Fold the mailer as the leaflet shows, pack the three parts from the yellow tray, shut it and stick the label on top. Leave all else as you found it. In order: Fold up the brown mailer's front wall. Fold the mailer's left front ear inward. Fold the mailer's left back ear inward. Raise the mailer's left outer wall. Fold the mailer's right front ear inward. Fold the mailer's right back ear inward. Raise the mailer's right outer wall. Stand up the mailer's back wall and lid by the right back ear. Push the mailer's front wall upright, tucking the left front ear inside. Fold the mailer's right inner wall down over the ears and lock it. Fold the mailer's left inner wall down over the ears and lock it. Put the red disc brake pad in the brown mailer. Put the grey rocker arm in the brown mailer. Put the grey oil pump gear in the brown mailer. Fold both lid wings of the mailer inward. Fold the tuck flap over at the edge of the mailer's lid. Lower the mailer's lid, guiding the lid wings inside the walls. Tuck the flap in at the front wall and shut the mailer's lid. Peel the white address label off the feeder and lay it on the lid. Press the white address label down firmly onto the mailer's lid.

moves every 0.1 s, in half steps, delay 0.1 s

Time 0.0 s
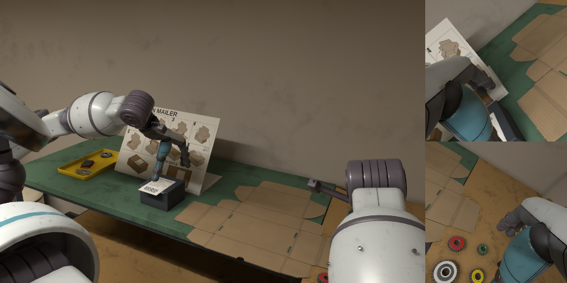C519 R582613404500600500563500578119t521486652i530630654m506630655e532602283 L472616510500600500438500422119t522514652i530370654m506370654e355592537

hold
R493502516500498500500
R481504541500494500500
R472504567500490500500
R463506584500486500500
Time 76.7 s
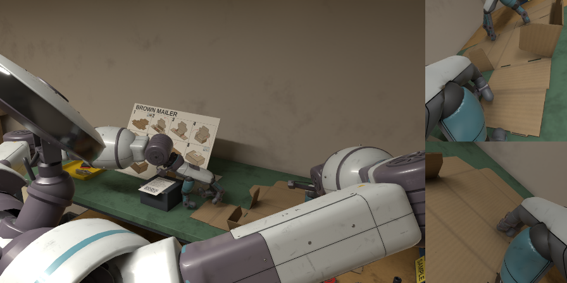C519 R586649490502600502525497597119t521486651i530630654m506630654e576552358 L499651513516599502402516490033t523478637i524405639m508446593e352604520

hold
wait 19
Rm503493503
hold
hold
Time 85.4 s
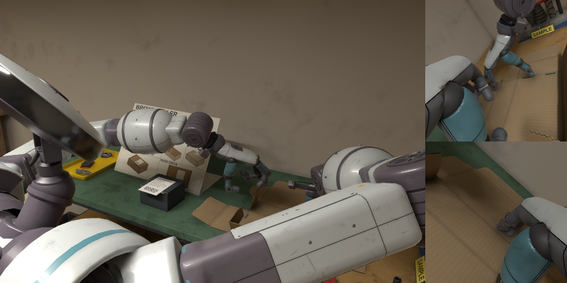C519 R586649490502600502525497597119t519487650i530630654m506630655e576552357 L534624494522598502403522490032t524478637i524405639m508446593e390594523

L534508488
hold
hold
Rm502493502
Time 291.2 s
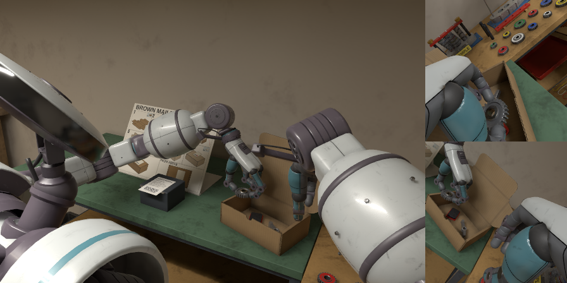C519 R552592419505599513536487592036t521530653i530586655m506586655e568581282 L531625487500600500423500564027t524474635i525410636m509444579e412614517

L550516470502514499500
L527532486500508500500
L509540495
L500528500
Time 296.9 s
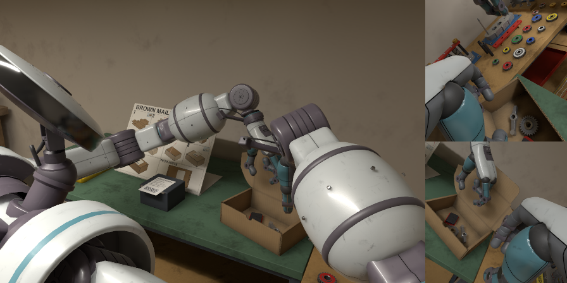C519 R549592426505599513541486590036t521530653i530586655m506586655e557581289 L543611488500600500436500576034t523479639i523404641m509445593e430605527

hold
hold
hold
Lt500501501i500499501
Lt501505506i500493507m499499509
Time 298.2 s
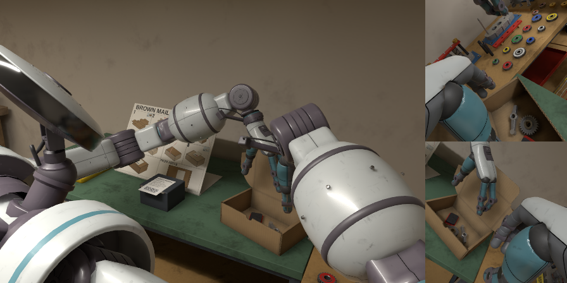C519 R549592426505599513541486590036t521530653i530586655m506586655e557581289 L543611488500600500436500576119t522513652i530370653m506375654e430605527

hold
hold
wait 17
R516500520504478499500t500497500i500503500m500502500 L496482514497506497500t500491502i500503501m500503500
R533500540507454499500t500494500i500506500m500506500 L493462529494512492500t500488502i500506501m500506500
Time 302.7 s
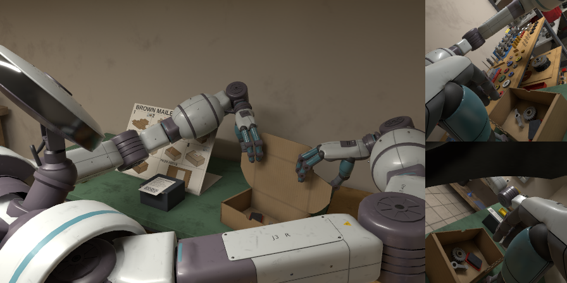C519 R580606476466592521409462516066t521515653i530601655m506601655e575576367 L537606519520592466488537592066t522485653i530399655m506399654e434605525

hold
R502504496500512500500t500502500i500498500m500498500 L498502501500488500500t500498500i500502500m500502500
R501506492500524500500t500506500 L497502500500478500500t500497500m500501500
R497504487500528500500t501514498i500492499m500496499 L492502496500472500500t500490499i500506499m500503499
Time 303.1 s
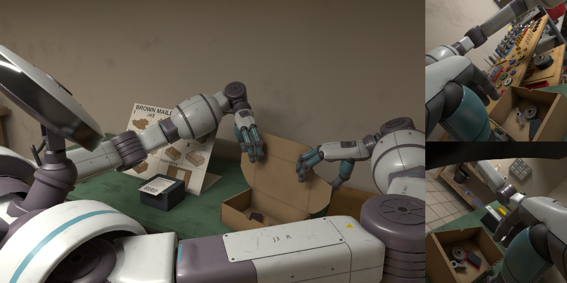C519 R580607476467592523410463522064t521516653i530600655m506600655e575576365 L537607520521592467483537591064t521484653i530400655m506399654e432606526

R492500486502530499500t500503500i500498500m500497500 L490498490499470498500t501486498i500508499m500504499
R487502487502536499500t500503500i500497500m500498500 L487502490499464498500t501480497i500513498m500508499
R486502489500542500500t501513498i500491499m500493499 L487502487499458498500t502483498i500511499m500508500e420532526
R483502488501546502500t503527494i500482497m500489498 L489502483499454498500t502483497i500510499m500509499e415528525
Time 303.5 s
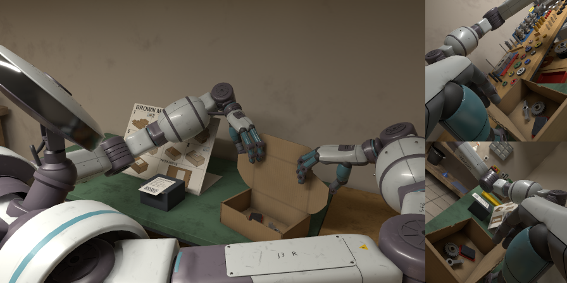C519 R578607474475592530417464543053t520522653i530595654m506598654e575576350 L535607518528592473462536585042t520470652i530412653m506404654e420613530

R481500489501548502500t504532492i500481496m500488497 L489500480497452500500t502488498m500506499
R479502494501550502500t504521495i500490498m500492498 L492502478497450500500i500505499m500508499
R476500499503550500500t502511498i500494500m500492500 L497500477499452498500t502496500i500502500
R474500500503548500500t501500501i500500501 L500502477499454498500t501500501i500499501m499503501
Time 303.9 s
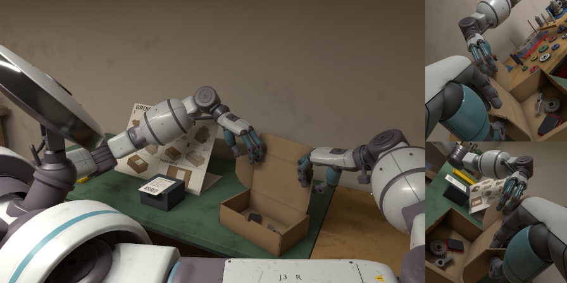C519 R576608472484592535434464566014t522547648i530576651m506587652e573576332 L534607515535592483438536569026t521462651i530419652m506411653e404618535

R476500502501544502500t501497502i500502502m500497501 L501502476499458498500t501509502i500494502m499498501
R477502503500540500500t501494503i500505502 L505504478500460500500t501505502
R478504508500538500500t501491503i500505502m499500501 L508506478500462500500t502497500i500500501m500499500e473482509
R479504509500534500500t501490502i500505501m499501501 L509504480499466498500t503486498i500507499m500503500
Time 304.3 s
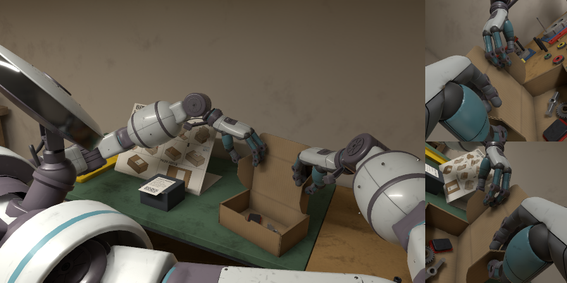C519 R571608473498592539461464585018t520542651i530578653m506582653e570574320 L534608510539592496418536544034t519469653i530415654m506414654e394617537

R482504509502530499500t501496501i500502501 L509504482500470500500t504479495i500513497m500505499
R486504508502524499500i500502501 L510504487500474500500t503480494i500511497m500505499
R491504508500516500500t502504500i500499500 L507500492502482499500m500503499
R500500500500496500500t502503500i500500499 L498496501502506499500t501498499i500499500m500501500
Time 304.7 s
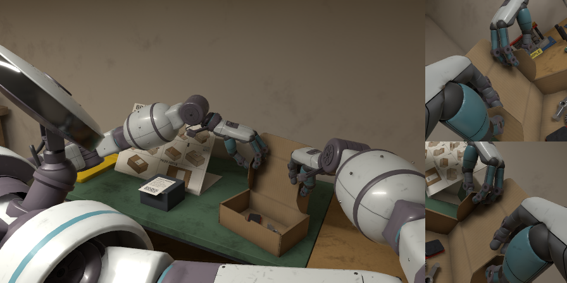C519 R568609475506592539479463590028t520534653i530582655m506583654e568569317 L536608507539592504411537526006t522450649i530428652m506419653e392614538

R512494493500474500500t502499500i500501500 L493492511500528500500t500511503i500493502m500499501
R521488488500458500500t501493500i500506500m500504500 L491488520498542501500t499521505i500486503m500494502
R524484488500450500500t501498500i500502500m500501500 L492484525500550500500t499515504i500493503m500499502
R525476493500446500500t501496500i500503500m500503500 L493476526500554500500t499513502i500494501m500497501
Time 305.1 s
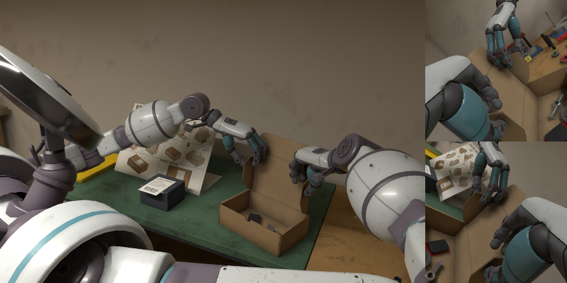C519 R570607473499592539461463584034t521530653i530585654m505585654e569572318 L534606509539592497418537544027t522464652i530418654m506416654e393615538

R525468496500446503500t501494500i500505500m500505500 L494470525498554501500t500512501i500494500m500495500
R516474497500462503500t500491500i500507501m500507501 L498474517498538501500t500510500i500491500m500491500e543484493
R507488499t500494500m500505500 L501488507500518500500t500505500
Rt500498500i500503500 Lt500500499m500497500
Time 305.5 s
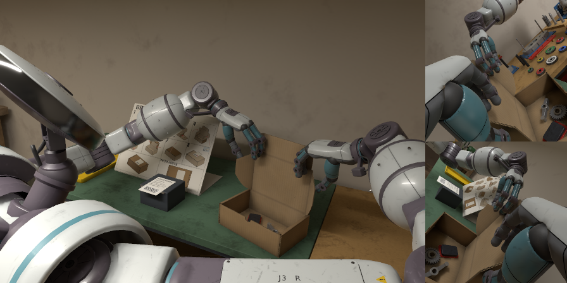C519 R574602472486592537437463568047t521523653i530591655m505591655e572573328 L534602513536592484435537566048t521477654i530409655m506409655e402614536

Rt500501500
hold
hold
R502478490500498500500e499500496 L491476508
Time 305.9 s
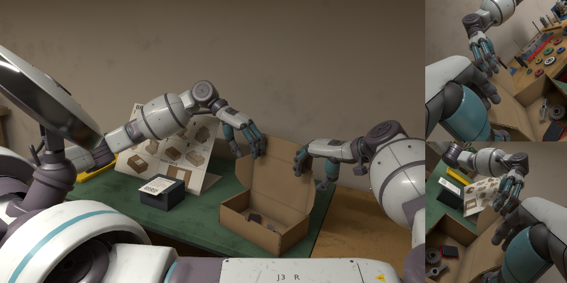C519 R574601472486592537437463568049t521523653i530592655m505592654e572573329 L533601513536592484436537567048t521476653i530408655m506408655e402613536

R504456479500500500500t500502500i500499500m500499500e496496485 L482450509t500498501i500503500m500502500
R507450471500506503500t500506500i500497500e494496477 L478434502499494498500t500495501i500506500m500505500
R508462468501514507500t501517497i500490498m501495499 L484432490499486498500t500495500i500506500m500505500
R514486466500528516500t500501500i500499500m500498500 L496426473497474500500t500494500i500506500m500505500
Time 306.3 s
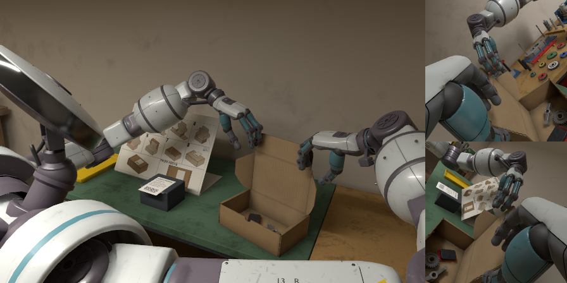C519 R575594468485592537439462570043t521527653i530590654m505591654e572573326 L530591514537592485434538565041t521473654i530412655m506411655e401609537

R516506466500540523500 L508424455496462498500t500495500i500505500m500505500
R520514471501546527500i500504501m500501501 L518436449496454495500t500495500m500505500
R519516479501548527500 L525454454496450495500t500497499i500504499m500502499
R518516493501548527500 L528474465493448495500t501491498i500506499m500504499e488452504
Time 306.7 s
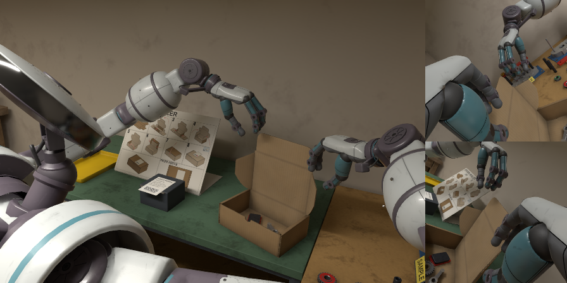C519 R578594461482589542469454583042t521527653i530590654m506590654e568576313 L533577506541591494419540543029t521467654i530418655m506417655e398600539

R517518502500548526500 L529488472495448494500t500499500i500499500m500501500e498460501
R518518506500548526500 L531496475495446494500m500500501e513466497
R518518509502548524500 L534500472495446494500t499504501
R518516509502546524500 L534500472496448495500m500499500
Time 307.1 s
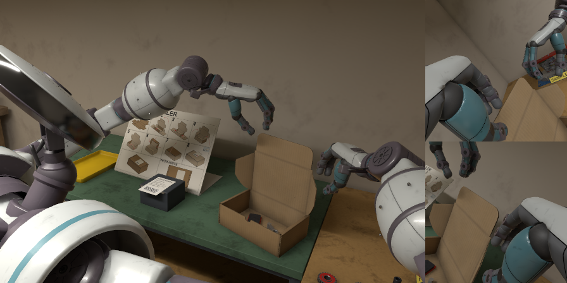C519 R582598462481585548509452587043t521527653i530590654m506590655e565579304 L539574500544589506410544507026t522465653i530418655m506418655e398591539

R515516509500544523500 L534502475497450497500t500501500
R513516510501542520500e492482491 L535504480497452497500
R513514510501540520500 L533506484496456495500
R512512508501538520500 L532508489497456497500e564474477
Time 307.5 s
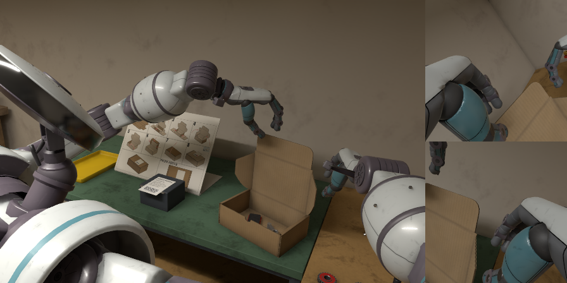C519 R585601464483582555543456579043t521527653i530590654m506590655e563577301 L546574496542589519415546474028t521466653i530418655m506418654e409585536

R512514508501538520500 L539516494497456497500
R515516509499540518500 L550524498497454497500
R515518509498534517500 L551538503499458498500
R511524507500526513500 L542550507499464498500
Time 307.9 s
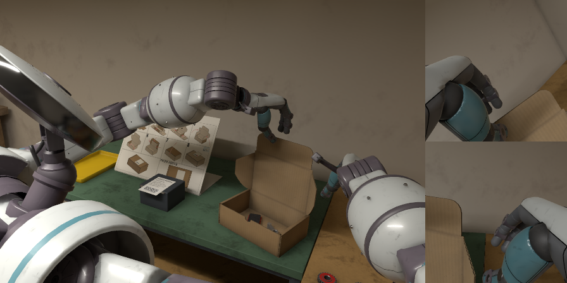C519 R588604466486579559569465563043t521527653i530590654m506590655e563575302 L554577495537588528429547448028t521466653i530418655m506418654e424582530

R507520505501516507500 L525556506500476500500e539518481
L510554502e513518494
L501534502
L498516501
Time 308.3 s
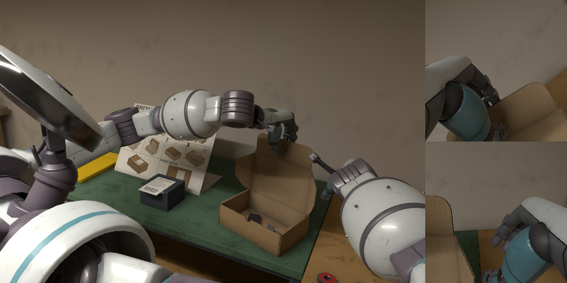C519 R589607467488578561577468556043t521527653i530590654m506590655e564575303 L559588496533588533437547438028t521466653i530418655m506418654e433584526

hold
R502502499
hold
hold
